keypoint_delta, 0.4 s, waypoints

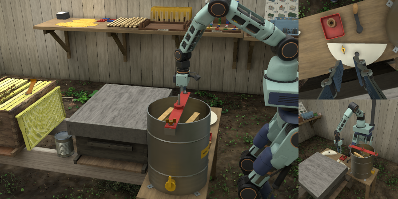R 167 770 1687, 2 100 0, -25 0 -97, 28. Base. Camera 1000, -1 40 92, 100 2 0

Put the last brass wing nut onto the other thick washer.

R506645525499501500498501500
